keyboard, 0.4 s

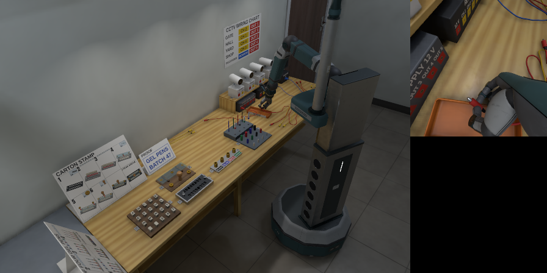R 345 1216 1976, -65 76 -8, 63 60 49, 0, tips 17 35 105, 20 55 108, 7 45 62. Base. Camera 1243, -4 59 81, 100 6 0

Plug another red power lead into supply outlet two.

> a14 s23 q2 x1
